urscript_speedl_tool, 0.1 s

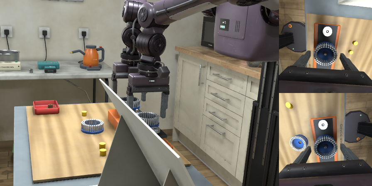R -19 319 1169, 0 100 0, 95 0 31, 92. L 38 320 998, 0 100 0, -95 0 -32, 92. Base. Camera 435, 1 25 97, 100 -5 0

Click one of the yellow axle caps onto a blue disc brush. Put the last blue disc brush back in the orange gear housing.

speedl(in_tool([-0.001, -0.078, -0.081, 0.00, 0.00, 0.00]), a=5) # right
rq_move(42) # right
speedl(in_tool([0.019, 0.083, -0.081, 0.00, 0.00, 0.00]), a=5) # left
rq_move(42) # left
set_base([0.000, 0.000, 0.00])
